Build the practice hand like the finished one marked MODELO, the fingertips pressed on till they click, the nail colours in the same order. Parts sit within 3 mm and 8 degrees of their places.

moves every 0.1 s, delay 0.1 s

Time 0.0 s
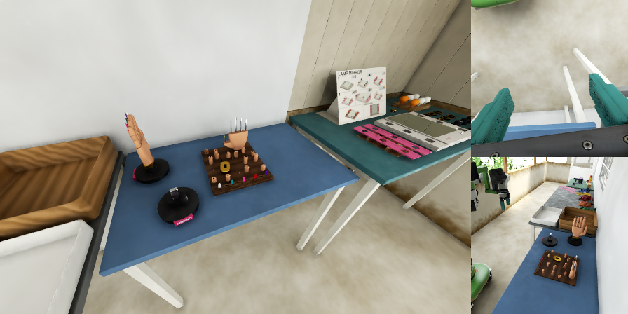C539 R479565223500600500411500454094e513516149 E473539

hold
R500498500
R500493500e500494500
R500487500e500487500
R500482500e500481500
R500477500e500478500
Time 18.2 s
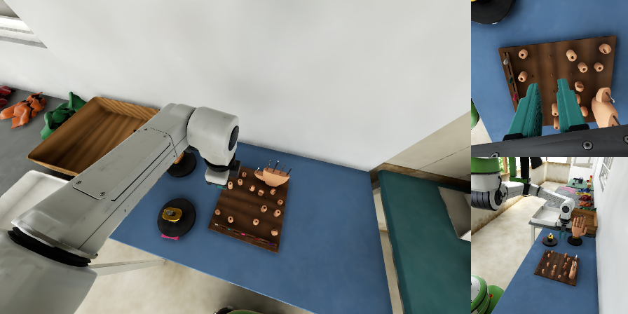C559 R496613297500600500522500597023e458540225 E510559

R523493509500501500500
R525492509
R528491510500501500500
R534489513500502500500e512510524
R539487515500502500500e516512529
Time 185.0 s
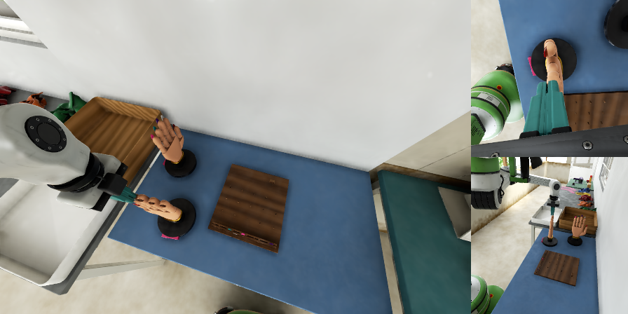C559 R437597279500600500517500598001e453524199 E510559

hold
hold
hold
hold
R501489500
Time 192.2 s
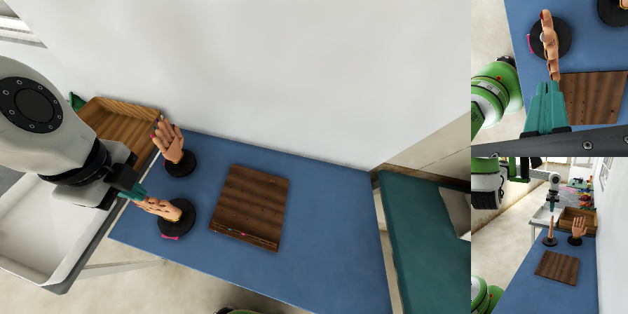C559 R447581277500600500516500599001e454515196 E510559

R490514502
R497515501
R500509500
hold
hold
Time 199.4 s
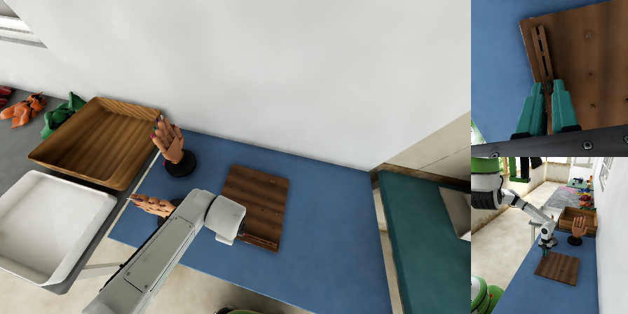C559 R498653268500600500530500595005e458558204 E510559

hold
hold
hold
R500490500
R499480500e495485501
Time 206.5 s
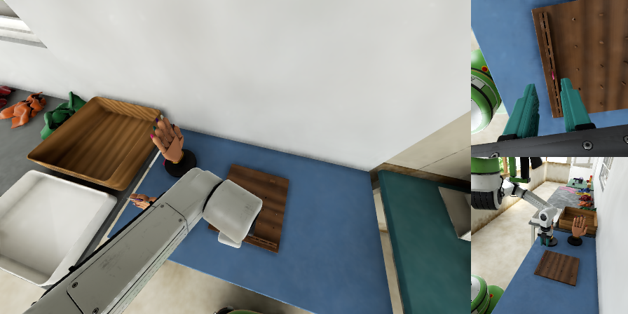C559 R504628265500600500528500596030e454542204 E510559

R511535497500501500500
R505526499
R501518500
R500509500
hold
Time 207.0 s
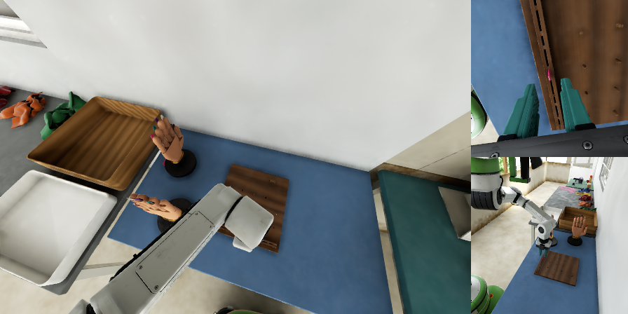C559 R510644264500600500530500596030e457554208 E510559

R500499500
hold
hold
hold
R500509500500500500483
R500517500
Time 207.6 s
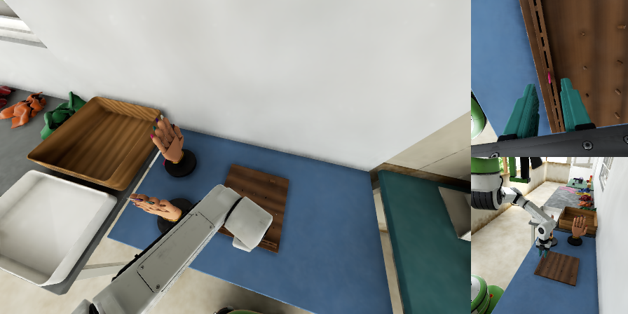C559 R509646264500600500530500596030e458555208 E510559

R501519500
R500515500
R500509500
hold
hold
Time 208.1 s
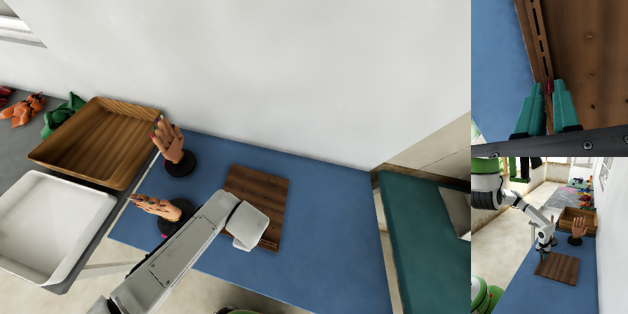C559 R510653264500600500530500596013e459559208 E510559

R500499500500500500487
hold
hold
hold
hold
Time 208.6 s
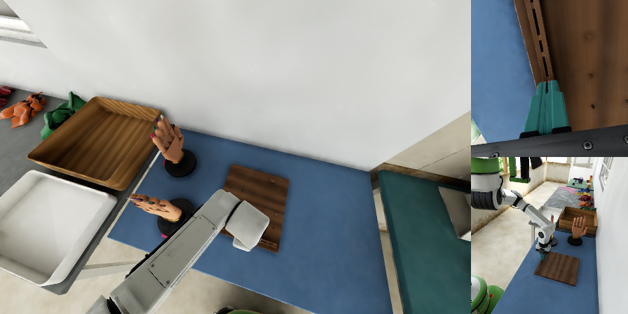C559 R510652264500600500530500596001e459559208 E510559

hold
R500492500
R500482500
R498471500
R496463501
R490455502500499500500
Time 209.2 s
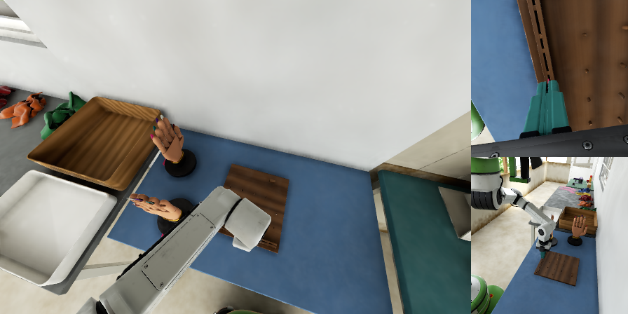C559 R509646264500600500530500596001e457555208 E510559

R485452503
R479452504500498500500
R475454506500498500500
R471456507500497500500
R467459508500497500500
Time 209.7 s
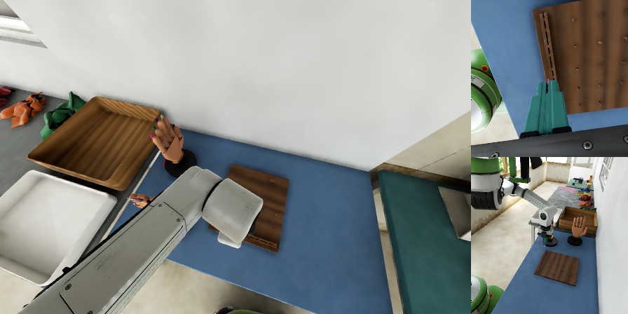C559 R499619266500600500527500596001e453534201 E510559

R464461508500497500500
R462463509500497500500
R461465509500497500500
R459467509500497500500
R458468510500497500500e501481494
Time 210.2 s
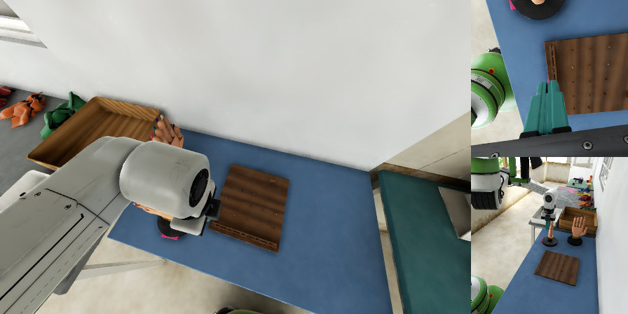C559 R482601270500600500522500598001e453524195 E510559

R459470510500496500500
R462474509
R466482508500497500500
R474496506
R483509504500499501500
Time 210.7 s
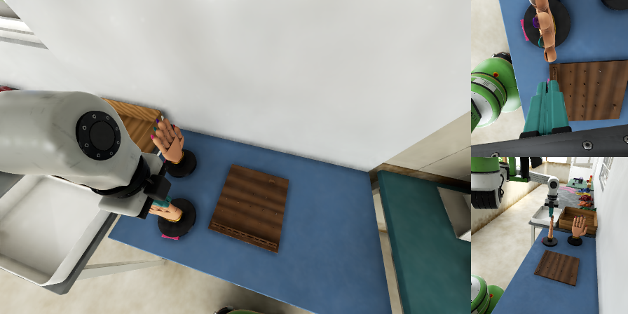C559 R461588275500600500516500599001e453519193 E510559

R492515502500499501500
R498513500e500503502
R500508499e500502500
Re500501500
R500500500
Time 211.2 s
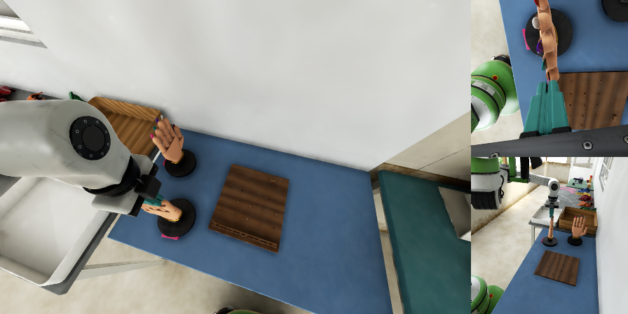C559 R456592276500600500515500599001e453521194 E510559

hold
hold
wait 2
R500501500
R500503499
R500505499500501500500
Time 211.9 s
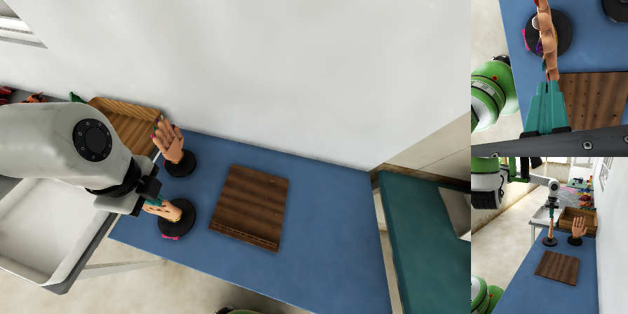C559 R456593276500600500515500599001e453521194 E510559

R501506499
R501506500
R501506500
R500505500
R500505500
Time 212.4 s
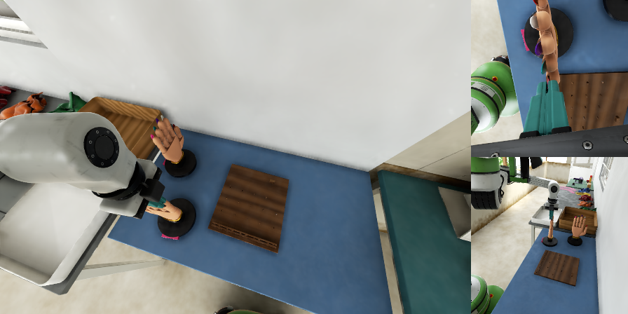C559 R457596276500600500516500599001e453523194 E510559

R500505500
R500505500
R500505500
R500504500
R500504500
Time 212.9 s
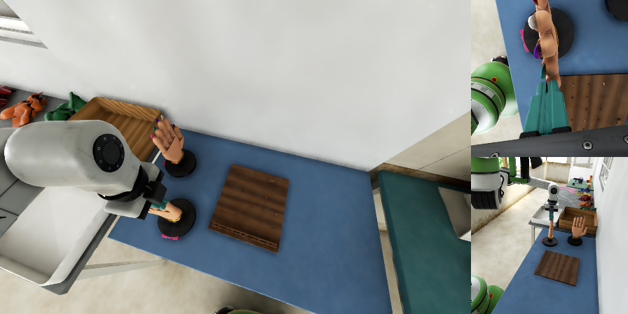C559 R456599276500600500516500599001e453525194 E510559

hold
hold
hold
R500499500499500500512
hold
hold
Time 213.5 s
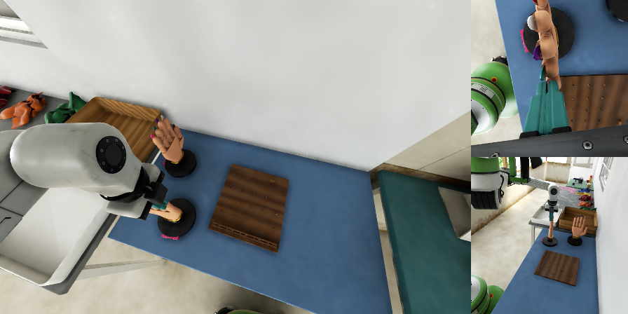C559 R456600276500600500515500599001e453526195 E510559

hold
hold
hold
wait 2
R500491499
R500480499e501485499
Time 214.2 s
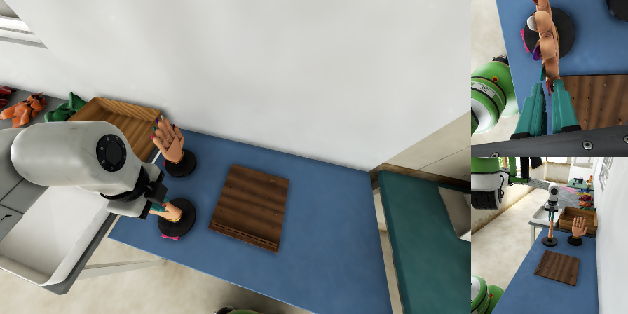C559 R456600276500600499516501599013e453525195 E510559

R496466499e501480496
R491460498500500500540e502478495
R477463495500500499540e502482492
R464473491500500499540e502488492
R457478490500500500540e502490492
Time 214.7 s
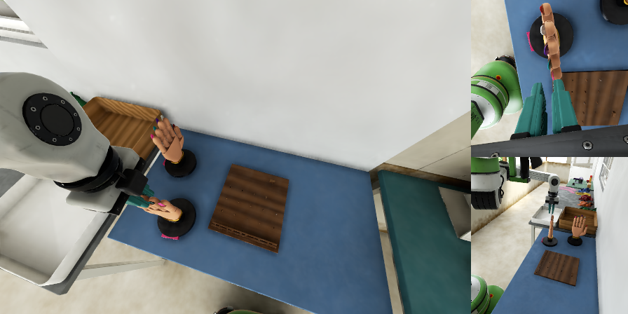C559 R452584275500600500516500599013e454516193 E510559

R457483490500500500540
R462486492500499500540
R469489493500499500540
R479492495500500501540
R486495496500500501538
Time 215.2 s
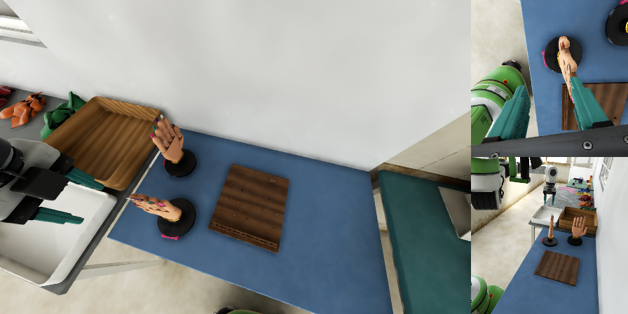C559 R431574270501600500515500599056e454513191 E510559

R493497498
R497499500500500500500
hold
R501500500
hold
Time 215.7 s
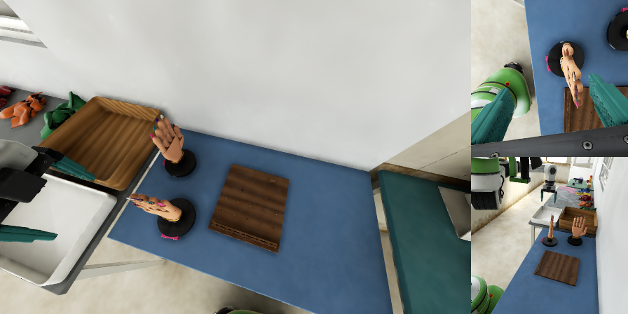C559 R427573269500600500515500599094e454513191 E510559

hold
hold
R501494505499500497500
R502490511499500493460
R504499519498500488460e498507531
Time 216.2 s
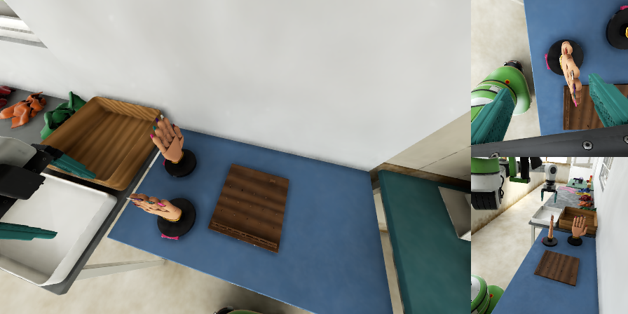C559 R428571270503600499515500599094e454513192 E510559

R505515523498500485460e498517538
R504534522498500486500e499527536
R503547516499500490500e500533526
R502554509499500494460e501535518
R502554505500500497460e501532511
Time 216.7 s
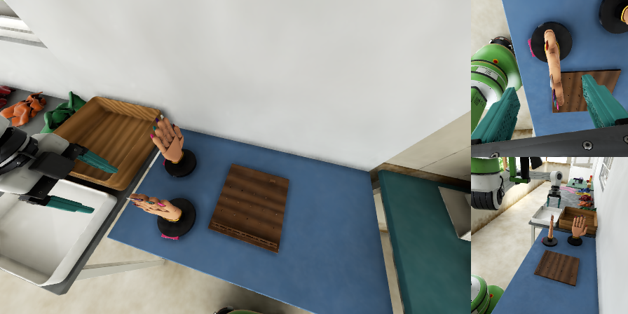C559 R430589280526596496515500599070e454527210 E510559

R501548502500500499460
R500538501500500500460
R500528500
R500518500
R500509500
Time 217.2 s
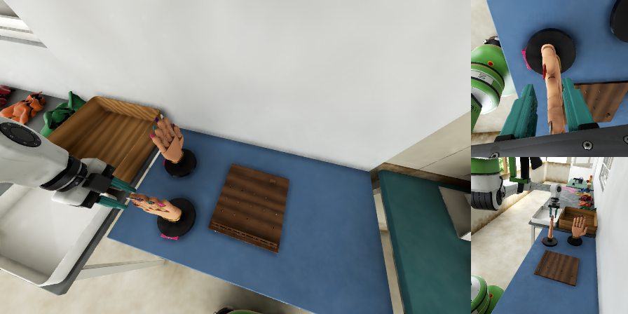C559 R430607281527596496515500599025e455538213 E510559

hold
hold
hold
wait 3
R500507500500501500500
R501514499
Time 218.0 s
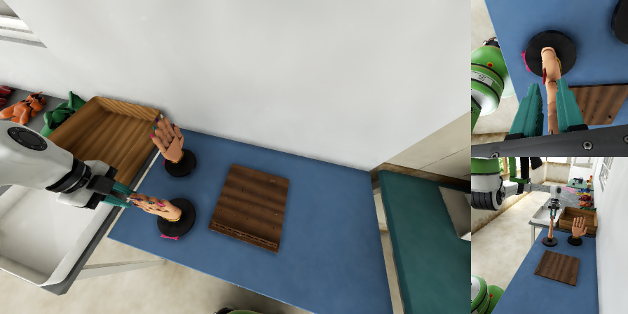C559 R430608281527596496515500599021e455539213 E510559

R501514500500501500500
R501509502500501500500
R501504504
R501501504
R500499502
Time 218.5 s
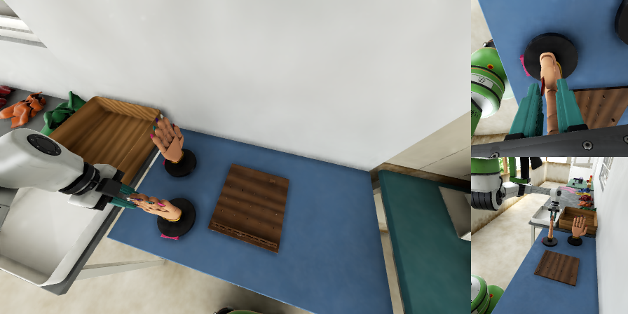C559 R430614282527596495517500599021e455542215 E510559

hold
R500496499
R500492498
R499488499e499490497
R500487500
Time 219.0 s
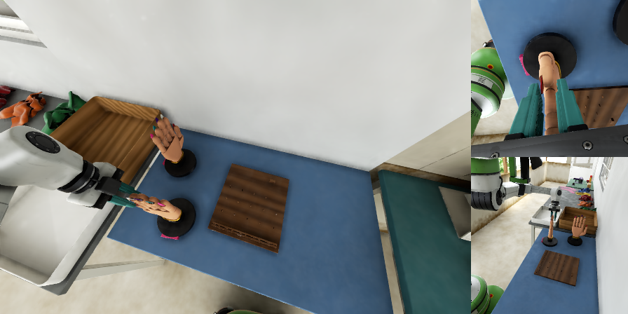C559 R430612282527596495517500599021e455540214 E510559

R500491500
hold
hold
hold
R501490500
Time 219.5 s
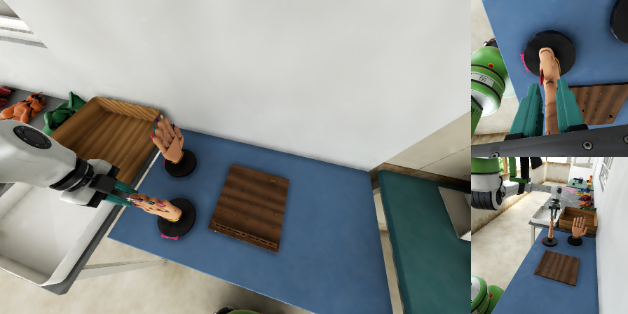C559 R430609282527596495517500599021e455539214 E510559

R501479500501500500500
R501466499501500501500
R503459499501500503500e496474490
R505456498501500506500
R508461497501500509500
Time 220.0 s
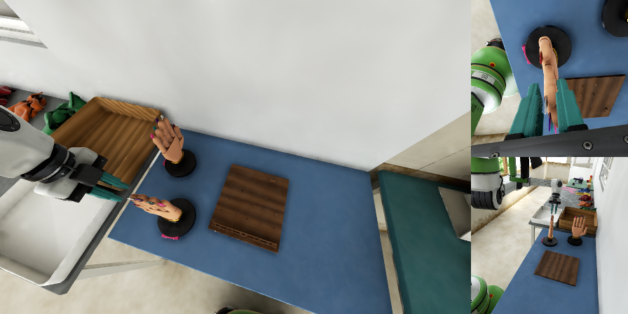C559 R431595282524597497517499599021e454532211 E510559

R511474496502500512500
R513486496502501514500
R511501496502501512500e500488483
R508512497502500509500e500495489
R504515498
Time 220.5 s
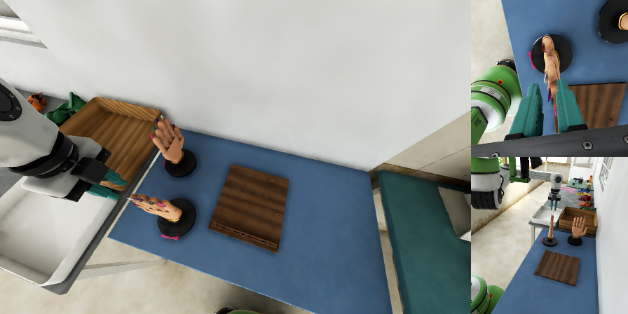C559 R437587280501600500517500598021e453520199 E510559

R502512499
R501508500500500500500
R500503500
hold
hold
hold
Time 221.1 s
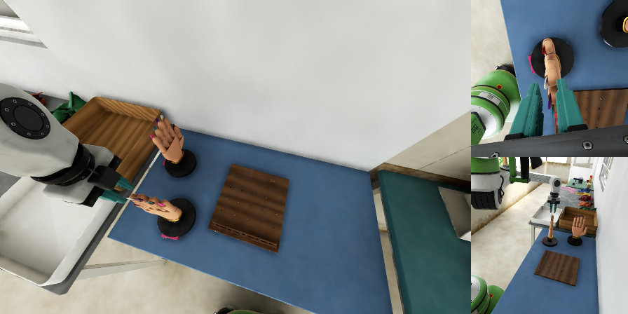C559 R437591280500600500517500599021e453522199 E510559

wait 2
R500507500
R500514501
R500514502500499500500
R500509503
R501504503
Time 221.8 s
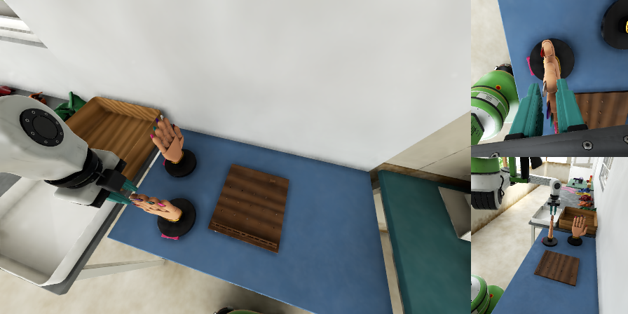C559 R437596280500600500516500599021e453525200 E510559

R501502503
R500500502
R500499501
R500496499
R500492498
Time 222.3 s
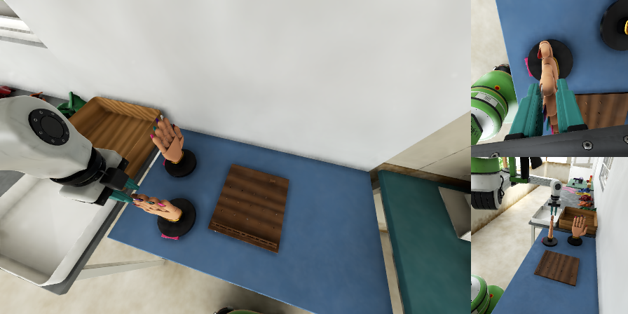C559 R437596281500600500516500599021e453525201 E510559

R500488498
R500487500e500490501
R500491500
R500496500
hold
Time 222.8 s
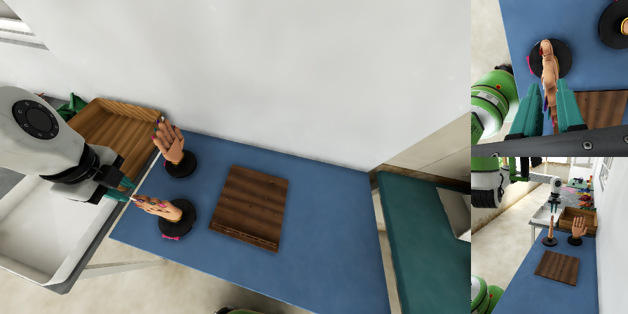C559 R437593281500600500516500599021e453524200 E510559

hold
hold
R503491499
R506482498499500500500
R512478495499501500500
R515483494
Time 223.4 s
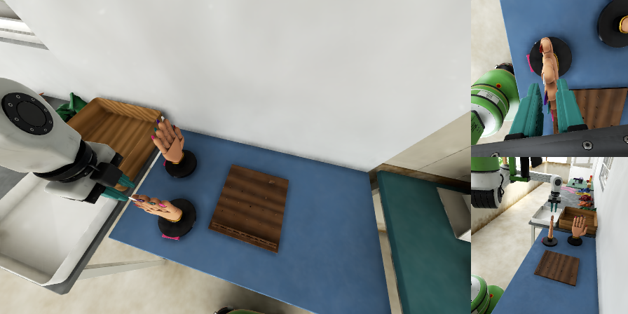C559 R439588281500600500516500599021e453520199 E510559

R514494495500501500500
R510506497
R505513499
R502512499e500502499
R500507500e500500501
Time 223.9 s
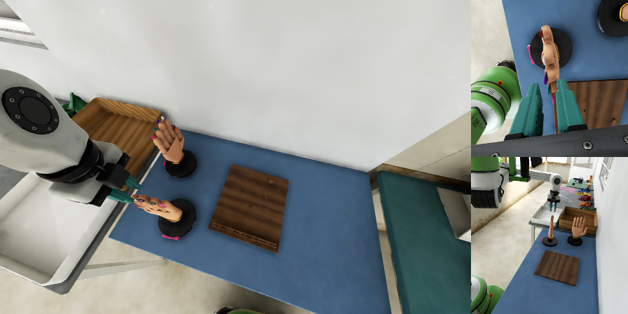C559 R444589279500600500518500598021e453521197 E510559

hold
hold
R500500500
hold
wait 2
R500507499
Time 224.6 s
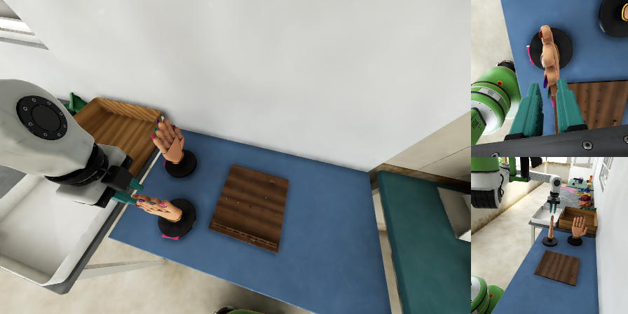C559 R444590279500600500518500598021e453521198 E510559

R500514499501499500500
R500515501
R501509502500499500500
R501504504
R501501504
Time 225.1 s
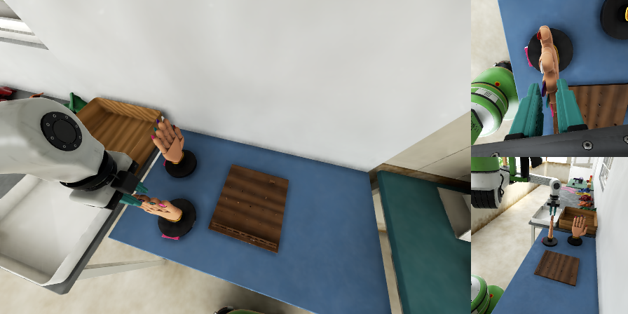C559 R444595279500600500516500599021e453524198 E510559

hold
hold
R500496499
R500492498
R500488498
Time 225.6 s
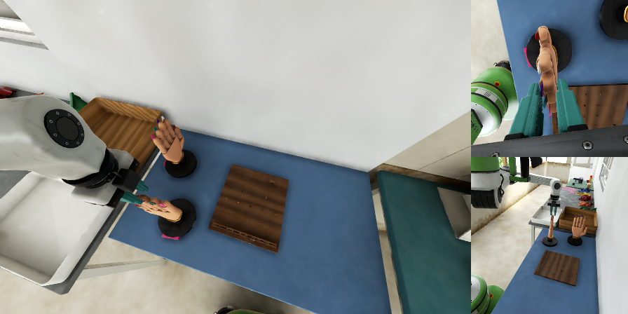C559 R444594280500600500516500599021e453524199 E510559

R500487499
R500491500
hold
hold
hold
R502493499
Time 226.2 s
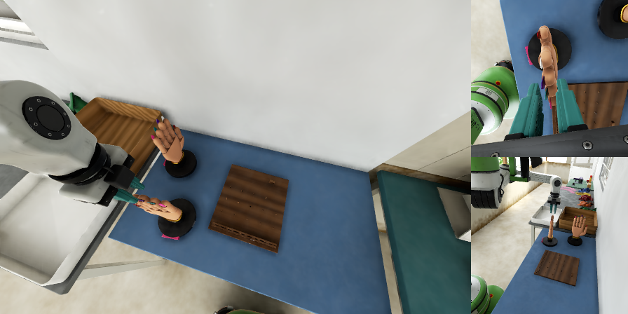C559 R444590280500600500516500599021e453522198 E510559

R506487498e501488496
R513487496
R517494495
R514505496
R508514497
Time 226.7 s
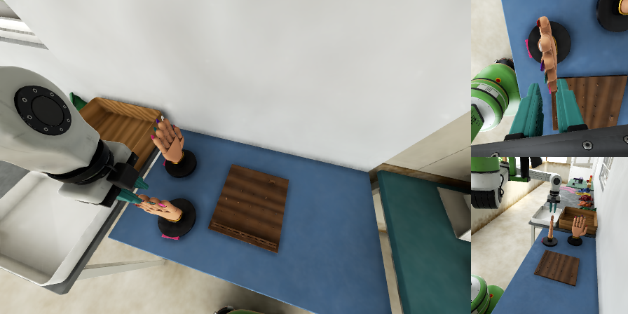C559 R450587278500600500516500599021e453519196 E510559

R504516499
R501512500
hold
R500501500
hold
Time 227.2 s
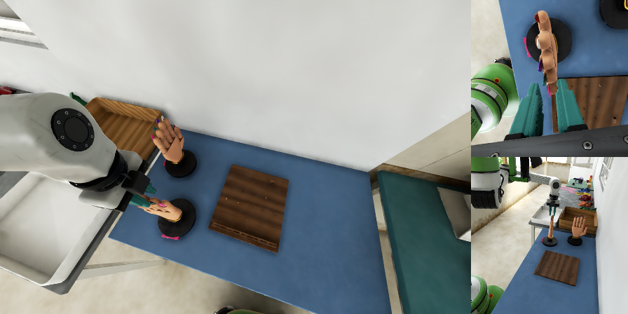C559 R451592278500600500516500599021e453522196 E510559

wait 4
R500508499
R500515499
R500515500
R501509502
R501504503
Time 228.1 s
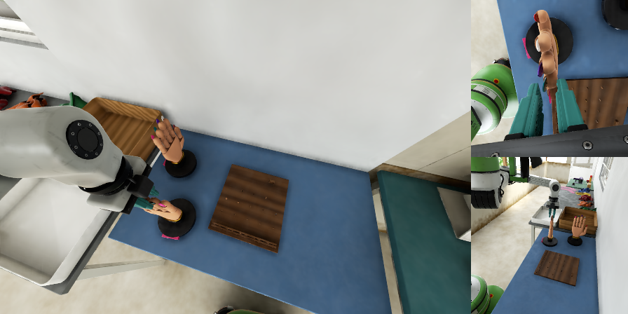C559 R451596278500600500516500599021e453525196 E510559

R501501504
Re500496502
hold
R499496499
R500493498
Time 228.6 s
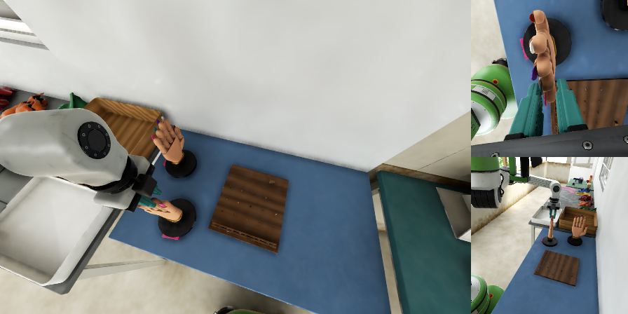C559 R451598279500600500516500599021e453525198 E510559

R500488498
R500487499
R500491500
R500496500
hold
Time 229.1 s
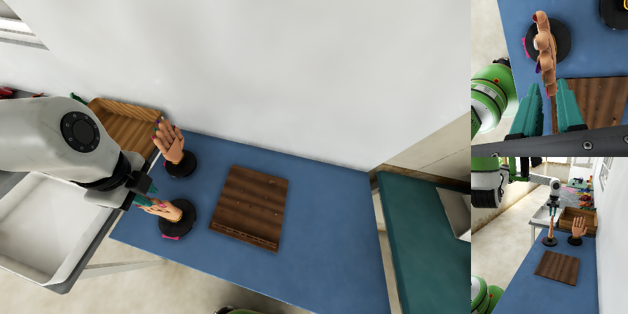C559 R451593278500600500516500599021e453523197 E510559

hold
hold
R499491500501500501500
R495482498501500501540
R485474494500500500540
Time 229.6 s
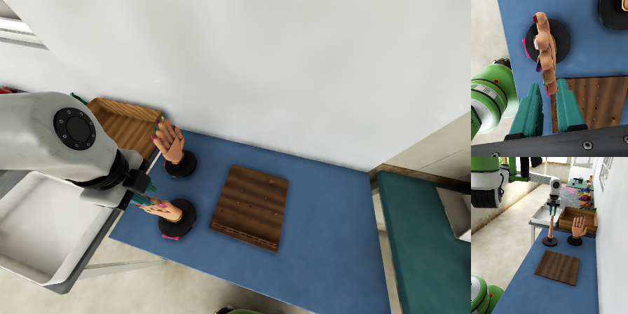C559 R450589278499600501516499599021e453521196 E510559

R474472490500500500540e502483490
R466475487500499500540
R463480485500499500540
R467485487500499500540
R473487489500500500540
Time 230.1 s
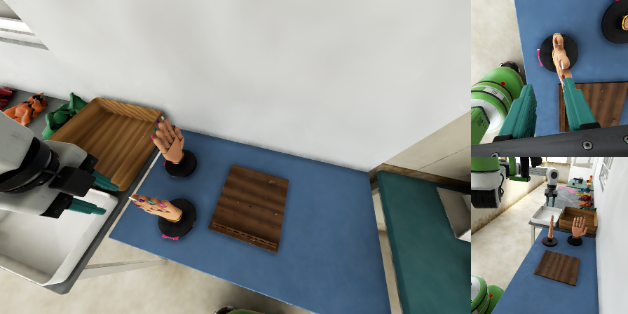C559 R435578272499600501515499599040e454516192 E510559

R480491492500500500540
R487494495500500500540
R494497497
hold
hold
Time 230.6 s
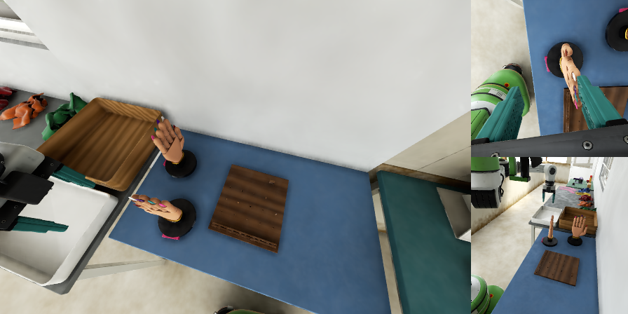C559 R428575269500600501515499599072e454515190 E510559

hold
hold
hold
hold
R501494505499500497500
R502490511498500493460
